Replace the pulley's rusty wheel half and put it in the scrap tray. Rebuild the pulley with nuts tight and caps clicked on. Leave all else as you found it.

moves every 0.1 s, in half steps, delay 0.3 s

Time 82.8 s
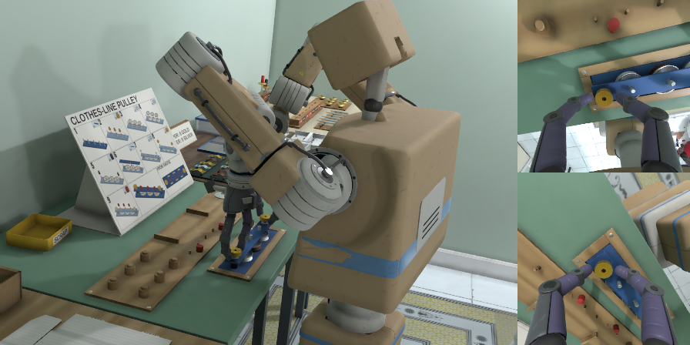C518 R516645602500600500542500409033t500475646i500525647e543545639 L499645552500600500557500582034t500526646i500475647e474544515

R501502498500610500500 L503502499500612500500
R503502499500612500500 L503502499500614500500
R503502499500610500500 L501502498500610500500e507490499
R501502498500610500500 L501502498500610500500
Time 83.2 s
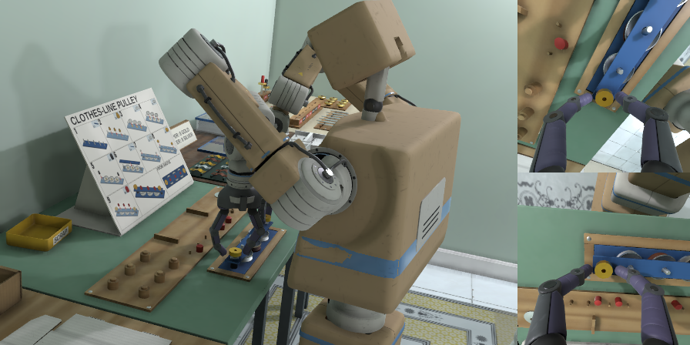C518 R516645602500600500461500408033t500475646i500525647e542547641 L499645552500600500599500513034t500526646i500475647e475543515

R501504498500604500500e498506504 L503504499500606500500
R502504501500566500500 L503504499500566500500
L501502498500524500500
hold
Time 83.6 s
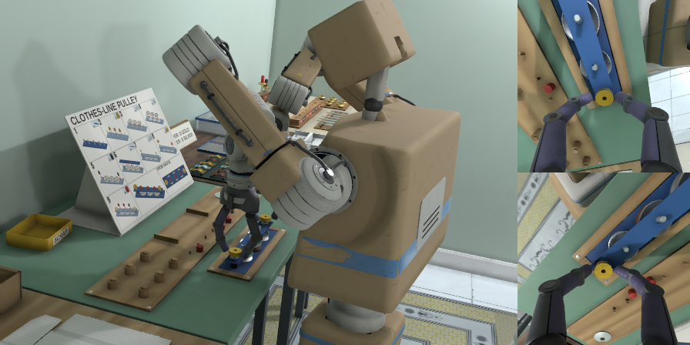C518 R516645602500600500406500465033t500475646i500525647e541550643 L499645552500600500577500436034t500526646i500475647e476541515

hold
Rt500504500i500495500 L503502499500498500500t500495500i500506500
hold
R501502498500498500500t500504500i500495500 L503500499500496500500t500495500i500506500
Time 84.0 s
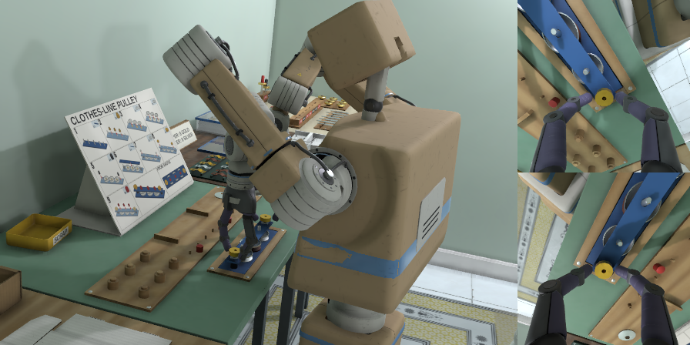C518 R516645602500600500401500484033t500475646i500525647e541550643 L499645552500600500563500422034t500526646i500475647e477541515

Rt500504500i500495500 Lt500499500i500506500
R503502499500498500500t500502500i500496499 L500502500t500497499i500505498
R503500499500490500500t500508498i500488496 L500502500500490500500t500491497i500513495
R503502499500454500500t500513495i500480492 L503502499500452500500t500485494i500520491
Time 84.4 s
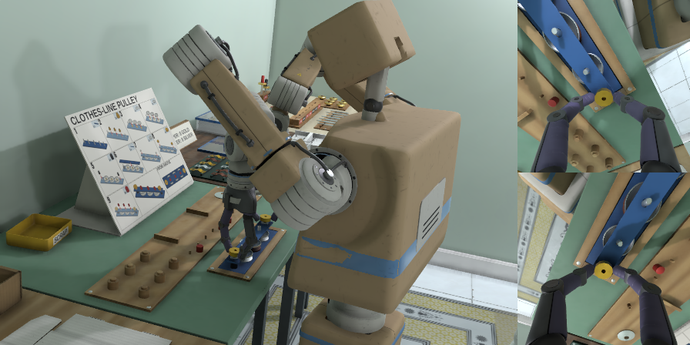C518 R516645602500600500401500483026t500478646i500521647e541550643 L499645552500600500564500423026t500522647i500479647e476541515

R503502499502416501500t500514494i500478490 L503502499500412500500t500483494i500521491e499500497
R503500499502396501500t500515494i500477490 L503500499500392500500t500484494i500521491
R503500499500392500500e505486493 L503500499502388501500
R501500498500394500500i500478491 L500500500502388501500
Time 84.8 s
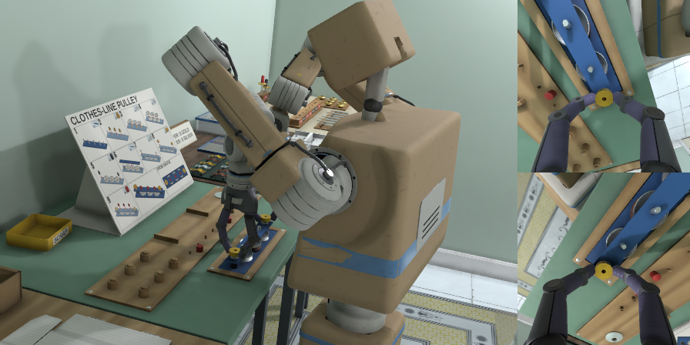C518 R516645602500600500408500461021t500481645i500519646e541550643 L499645552500600500581500441021t500520646i500482646e476541515

R501500498500394500500 L500500500500388500500
R501500498500394500500e505488493 L502500501500390500500
R501500498500392500500 L502500501500388500500
R503500499500394500500 L500500500500390500500e499500497
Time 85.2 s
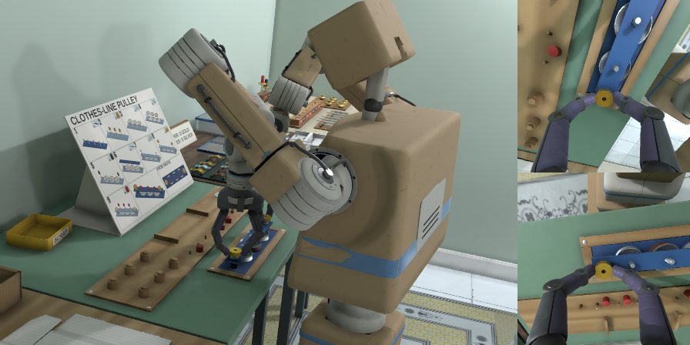C518 R516645602500600500463500407021t500481645i500518646e542548641 L499645552500600500598500519021t500520646i500482646e475542515

R503500499500396500500 L500500500500390500500
R503500499500394500500e506486492 L500500500499388502500
R501502498500392500500 L500500500499386502500
R501500498500392500500 L502500501500386500500
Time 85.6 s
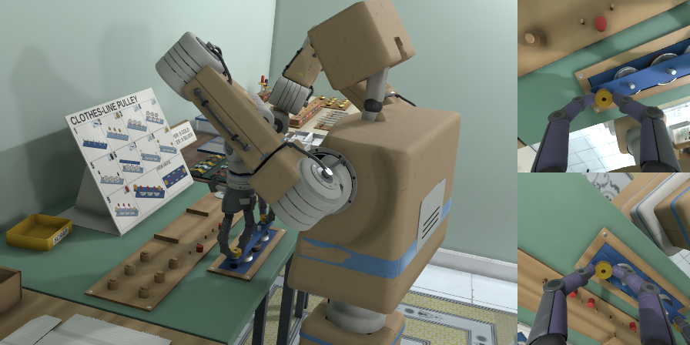C518 R516645602500600500540500408021t500481645i500518646e543546640 L499645552501600500553500585021t500519646i500482646e474544515

R501500498500396500500e506488492 L500502500502390501500e495504496
R501502498500394500500 L500500500502390501500
R503500499500392500500 L501500498500388500500
R501500498500396500500e506486492 L500502500500390500500
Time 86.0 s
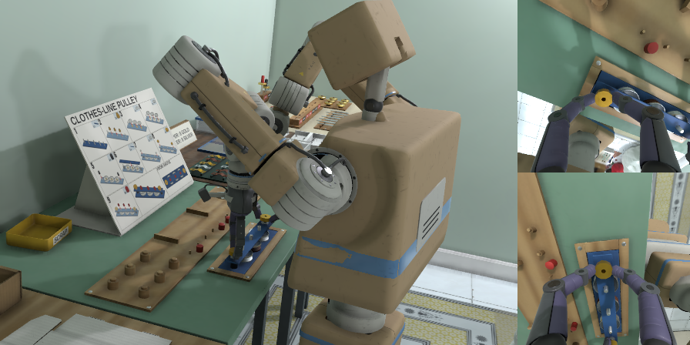C518 R516645602500600500593500464021t500481645i500518646e543544638 L499645552500600500473500596020t500519646i500482646e472546515

R501500498500394500500 L500500500500390500500
R501500498499394502500 L500500500500390500500e498502499
R501502498500392500500 L500502500500386500500
R501500498500394500500e505488489 L500500500499388502500
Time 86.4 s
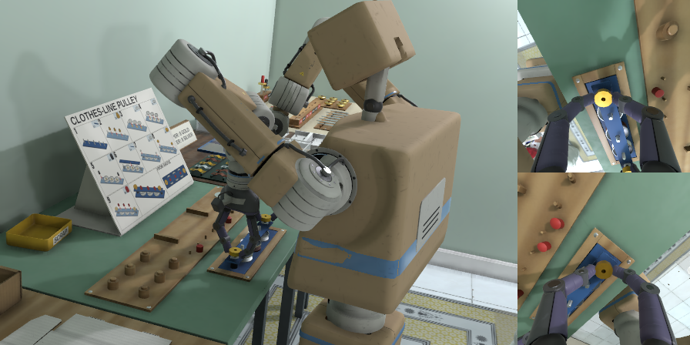C518 R516645602500600500591500540021t500481645i500518646e544542636 L499645552500600500411500546020t500518645i500481646e471547515

R501500498500392500500 L500500500500388500500
R503500499499394502500 L500502500500390500500e497502497
R501500498500394500500 L500502500502390501500
R501502498500394500500e505488489 L500500500501388503500
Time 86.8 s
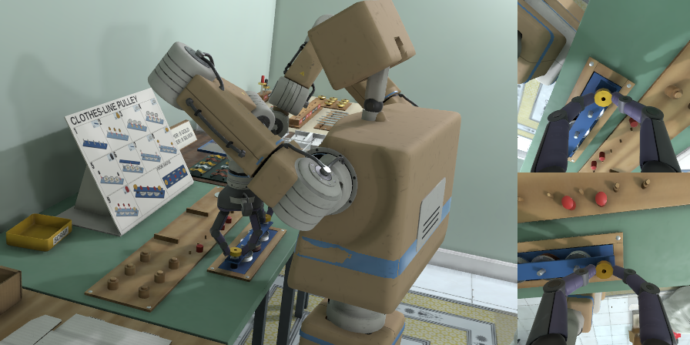C518 R516645602500600500535500594021t500481645i500519646e544540634 L499645552500600500406500465021t500518646i500481646e470548515

R503502499500392500500 L500500500500386500500
R503500499500396500500 L501502498500390500500
R501500498500402500500 L500502500500398500500e497502497
R501496498500436500500 L500496500500434500500
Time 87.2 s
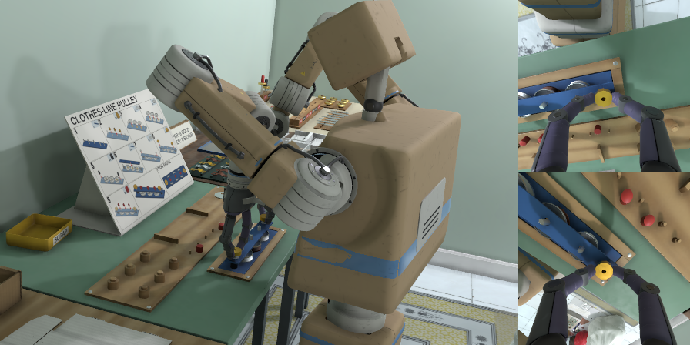C518 R516645602500600500458500591021t500481645i500519646e545538632 L499645552500600500463500407020t500518646i500482646e470550515

R503492499500476500500 L501490498502476501500
R503492499 L501492498
L503498499500500500500
hold
